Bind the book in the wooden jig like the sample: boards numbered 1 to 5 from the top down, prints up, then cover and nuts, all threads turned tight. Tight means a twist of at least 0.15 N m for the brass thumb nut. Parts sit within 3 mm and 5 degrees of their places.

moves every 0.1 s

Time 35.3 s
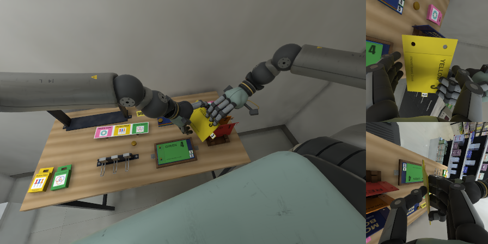C555 R530611330430558459450418471000t500492643i523509646m500509646r477508646e628547300 L512617337558574535563432538106t500564645i523439647m500440647r477440647e402541293 E478555

L503503500t500497500i500505500m500505500r500505500
Lt500497500i500505500m500505500r500505500
Lt500496500i500505500m500505500r500505500
Lt500496500i500505500m500505500r500505500
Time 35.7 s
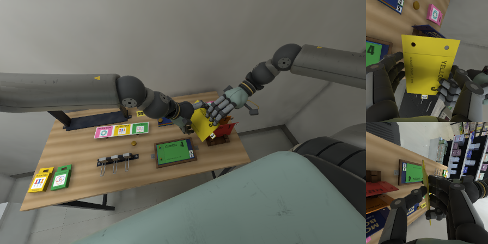C555 R530611330430558459450418471000t500492643i523509646m500509646r477508646e628547300 L513617337558574535563432538098t500560645i523445646m500445646r477445646e402542294 E478555

Lt500496500i500505500m500500501r500501500
Lt500498500i500501500m500502500r500501500
Lt500495501i500502500m500504500r500503500
Lt500491502i500504501m500506501r500505501
R499499498 Li500505501r500505501
Rt500504498i500497499m500498499r500497499 Lt500490501i500507501m500508501r500507501
R500499498t500501500i500499500m500500501r500501500 Lm500508500
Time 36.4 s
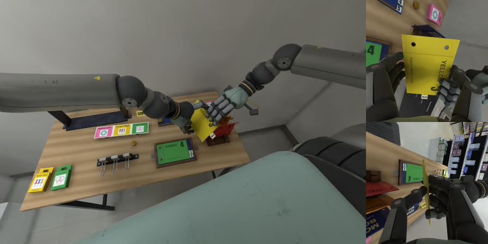C555 R530611330429558459450418471000t500492643i523509646m500509646r477508646e628547300 L513617337558574535563432538096t500559645i523446647m500445647r477445647e402542294 E478555

R504495501t500499500i500501500m500501500
R511490506500499500500r500501500
R514490509503496499500t500499500i500501500m500501500r500501500 L495503496499499500500
R513496511508490497500t500499500i500502500m500501500r500501500 L487508491498498500500
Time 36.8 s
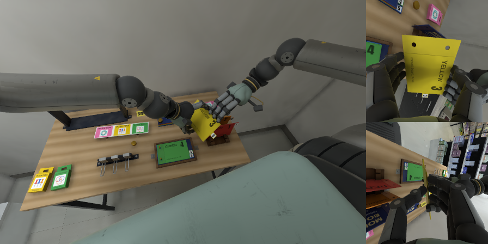C555 R534608333431559458451419468001t500491643i523510646m500510646r477510646e627546300 L512618336558574535563432539096t500560645i523447647m500447647r477446647e402542294 E478555

R511503512511484494500t500495500i500504500m500503500r500504500 L482511488496493502500
R508507512514481493500t500494501m500504500r500504500 L483512488492487504500
R509509512516479493500 L486513489489482505500
R510510513517478493500t500496501r500502500e470467522 L488515488486478506500e520491509
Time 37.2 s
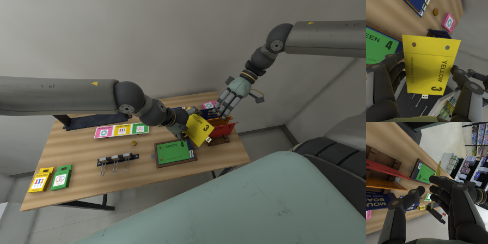C555 R539612339449573455457433440009t500486644i523514646m500513646r477514646e618527310 L506624332548580535557441557096t500560645i523447647m500447647r477446647e402542294 E478555

R510510513516479493500i500501501m500502501 L487515488485477507500
R510509513517479493500 L486515488485476508500
R509509512517478493500 L486516488485476507500
R508509511517478492500 L485516487484476507500
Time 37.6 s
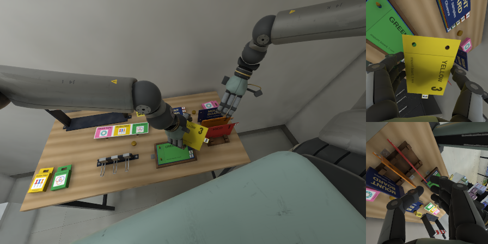C555 R544617345472588462475455414013t500484645i523515647m500515647r477515646e606516316 L499631327527592529537462585096t500560645i523447647m500447647r477446647e412540297 E478555

R508509511516479492500 L485516488484476507500
R509509511516480493500 L486515489485476507500
R509509510514482494500 L487515489486478507500
R507508508512484495500 L487514490487480506500e514504504
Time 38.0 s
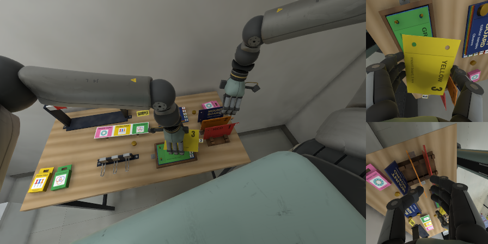C555 R549622351492597477500477403013t500484645i523515647m500515647r477515646e598510318 L492639322509599513506486599096t500560645i523447647m500447647r477446647e420543300 E478555

R506511507511486495500 L488514491488481505500e514496503
R505515506510488496500 L489515492490483505500e512499503
R504519504507491497500 L492517494492488504500
R502521501 L496520496495494502500
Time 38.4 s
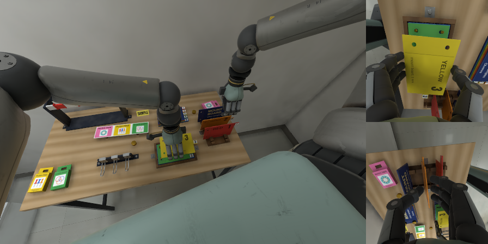C555 R552628354501600490518490402013t500484645i523515647m500515647r477515646e595509320 L488646319500600498482502598096t500560645i523447647m500447647r477446647e425543302 E478555

R500516499501499500500 L498517498
R499507498501500500500 L499508499500499500500
hold
hold
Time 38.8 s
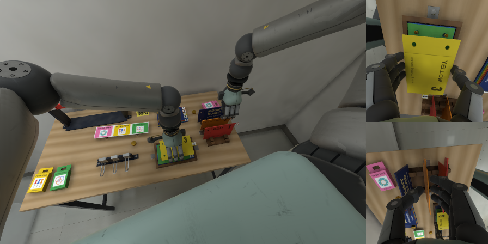C555 R552633354501600491519491402013t500484645i523515647m500515647r477515646e594511322 L487650319500600497479503598096t500560645i523447647m500447647r477446647e426546302 E478555

L499499498
R500503498t500503501i500496500m500496500r500497501 L496500498
R501509497t500501499i500498499m500498499r500500501 L491501497501501500500
R502512495t500506498i500496499m500496499r500497499 L489503496
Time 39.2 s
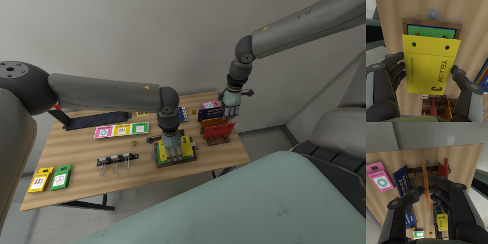C555 R552635354501600491518491402010t500485645i523513647m500513647r477514647e594512323 L485651318500600497480503598096t500560645i523447647m500447647r477446647e424546302 E478555

R501512495t500502500i500498500m500498500r500497500 L490504497
R500510497t500504499i500498499m500498499r500497499 L493506497
R500508498t500507498i500496499m500496499r500496499 L496507498
R500505499t500510496i500495498m500495498r500494498 L498509499
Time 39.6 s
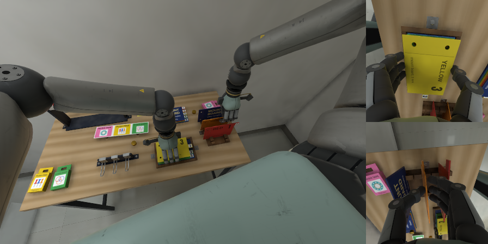C555 R553640353501600491518491402003t500489644i523510646m500510646r477510646e594515324 L483653318500600497480502598096t500560645i523447647m500447647r477446647e421548301 E478555

Rr500496498 L500511499
Rt500496502i500503501m500502501r500502501 L500509498
Rt500495503i500503502m500503502r500503502
Rt500494503i500503502m500503502r500503502 L500500499
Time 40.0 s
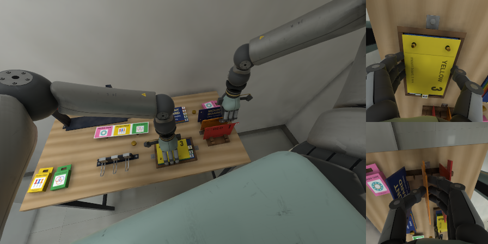C555 R553640353501600491518491402003t500489644i523510646m500510646r477510646e594515325 L482657317500600497480503598096t500560645i523447647m500447647r477446647e422551301 E478555

Rt500496502i500501501r500501501
hold
Rt500504500i500495500m500495500r500495500 Lt500494501i500502500m500503500r500502500
Rt500507499i500494499m500494499r500493499 Lt500501500i500500501m500500501r500500501
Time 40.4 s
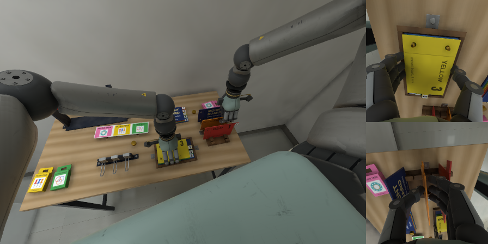C555 R553640353501600491518491402005t500487646i523509647m500509647r477509647e594515325 L483657318500600497480503598096t500560645i523446647m500446647r477446647e422551301 E478555

R499500498t500507499i500494499m500493499 Li500499500m500499500r500499500
Rt500504498i500499499m500499499r500499499 Lt500501500
R500499498t500507496i500498498m500498498r500498498 Lt500501500i500499500m500499500r500499500
Rt500512494i500496498m500496498r500495498 Lt500501500
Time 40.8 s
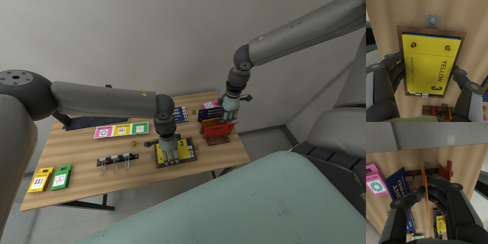C555 R553641353501600491518491402000t500489645i523507646m500506646r477506646e594515325 L483657318500600497480503598100t500562645i523445647m500445647r477445647e422551301 E478555

Rt500513494i500495498m500495498r500494498 Lt500505500i500495500m500495500r500495500
Ri500495498m500495498r500494498 Lt500506500i500491500m500491500r500492500
Ri500495498m500495498 Lt500508500i500489500m500489500r500489500
Li500491500m500491500r500491500
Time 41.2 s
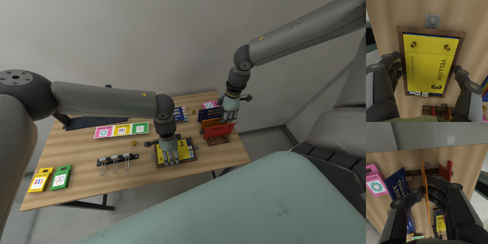C555 R553641353501600491518491402000t500490645i523506646m500506646r477506646e594515325 L483657317500600497480503598117t500569645i523435647m500435647r477435647e422551301 E478555

hold
Lt500501500
hold
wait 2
R500497498
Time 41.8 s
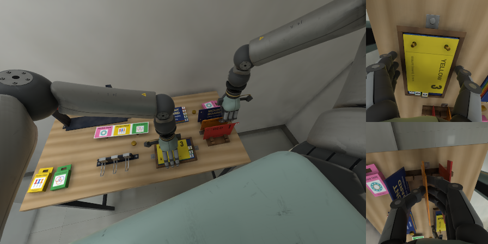C555 R553641353501600491518491402000t500490645i523506646m500506646r477506646e594515325 L483657317500600497480503598122t500571645i523431647m500431647r477431647e422551301 E478555

R500491498
R500482498
R500470498 L499493498500501499500
R499460499 L500483498501502499500
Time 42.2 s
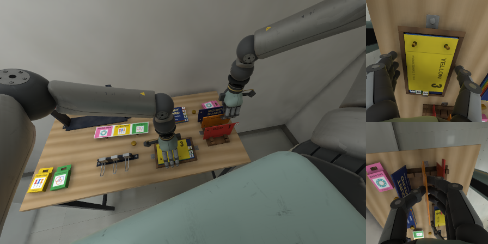C555 R553631352501600491518491402000t500490645i523506646m500506646r477506646e595511321 L482655317501600497481503598122t500571645i523431647m500431647r477431647e421550301 E478555

R499454499 L501474500503504499500
R499450499 L504471501506509498500
R498455497498503500500 L507469503510515496500
R495467494494508502500 L510468504512519494500e489477494
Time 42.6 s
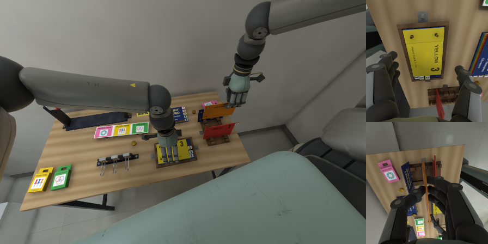C555 R552612352500599489515489402000t500490645i523506646m500506646r477506646e598502313 L485643319506599508498492600122t500571645i523431647m500431647r477431647e418542300 E478555

R492481492491512504500e503502500 L512467505514522493500e485476492
R490492491489514505500e504510505 L513465506516525493500
R489499488487516505500 L513464506517526493500
R487500486486519506500 L513462506517526492500
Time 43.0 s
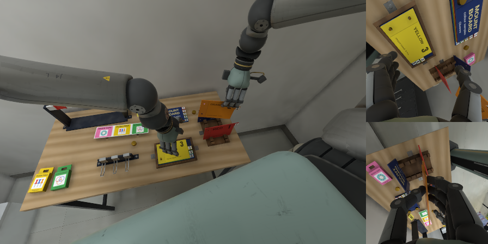C555 R547609348488596474494473404000t500490645i523506646m500506646r477506646e600505313 L492627322523594527532467589122t500571645i523431647m500431647r477431647e410532295 E478555

R486501484484521507500 L513463506517525492500
R486502484484521507500 L513465506516524493500
R487502484484522507500 L511469505514522494500
R487501484484522508500 L509474505512519494500
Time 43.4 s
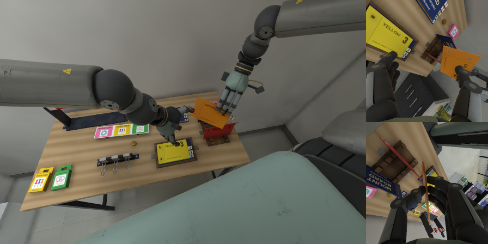C555 R541610341467585459468449420000t500490645i523506646m500506646r477506646e608515313 L498613326543583535555445563122t500571645i523431647m500431647r477431647e399529289 E478555

R487502484484522508500 L509479505510516495500
R486502483483521507500 L510482504510514495500
R486502483483521508500 L513488506509513496500
R486502483484522508500r500493497 L516498509507512497500
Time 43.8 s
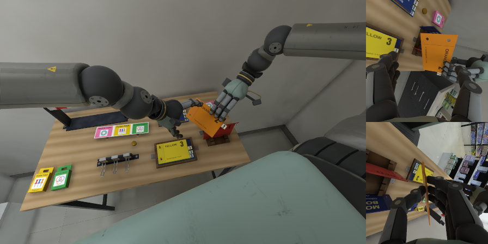C555 R534611334443568454454427449000t500490645i523506646m500506646r477506646e619530309 L504606329556575536562434542122t500571645i523431647m500431647r477431647e394531287 E478555

R488501485486520506500 L518507510505508497500
R491501487488516505500 L516512508e511512510
R493500491492510504500 L510511505
R496499496497504502500 L504505501i500500499r500500499
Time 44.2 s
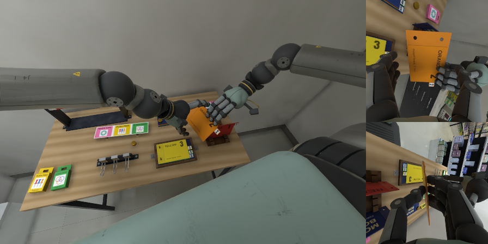C555 R530611330429557458451418471000t500490645i523506646m500506646r477506646e627546300 L509611332559573535563432537122t500571645i523431647m500431647r477431647e397536290 E478555

hold
hold
Li500499500
hold
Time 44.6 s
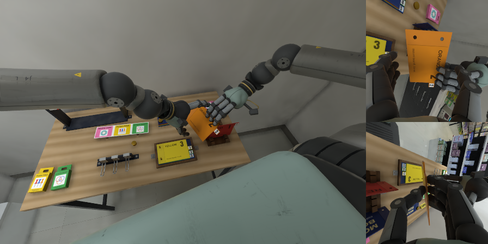C555 R530611330429557458451418471000t500490645i523506646m500506646r477506646e628546300 L510611332559573535563431537122t500571645i523431646m500431647r477431646e398536291 E478555

R501499498 L500499499
R501500498
R501500498
R500499498
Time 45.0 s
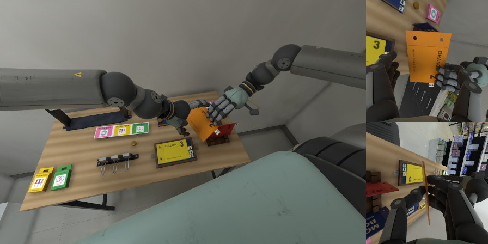C555 R530611330429557458451418471000t500490645i523506646m500506646r477506646e628547300 L509611332559573535563431537122t500571645i523431647m500431647r477431646e398536290 E478555

hold
hold
L503505503499500501500t500498500i500502500m500501500r500503500
L507510508498500501500t500494500i500505500m500504500r500506500
L508512509498500501500t500495500i500505500m500504500r500506500
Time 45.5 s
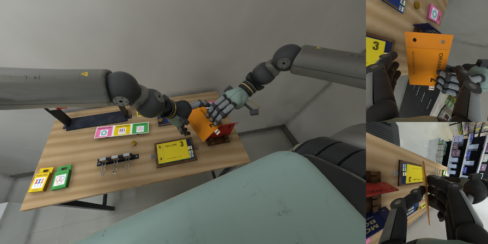C555 R530611330429557458451418471000t500490645i523506646m500506646r477506646e628547300 L511613334558574534563433538118t500569645i523433647m500433647r477435646e401538292 E478555

L508511506t500496500i500505500m500504500r500506500
L505508503t500498500i500505500m500504500r500506500
L503505501500500500500t500498500i500505500m500504500r500506500
L501502500t500497500i500505500m500504500r500506500
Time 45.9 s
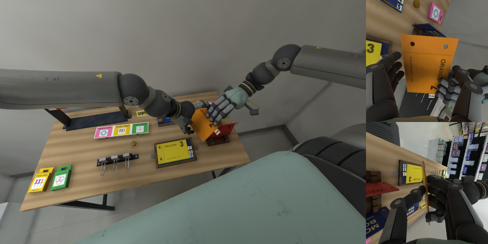C555 R530611330429557458451418471000t500490645i523506646m500506646r477506646e628547300 L514617337558575533564434539109t500565645i523440647m500438647r477442646e404540294 E478555

Lt500497500i500505500m500504500r500506500
Lt500496500i500505500m500504500r500501501
Lt500496500i500505500m500504500
Lt500496500i500505500m500504500
Lt500498500i500500501m500504500
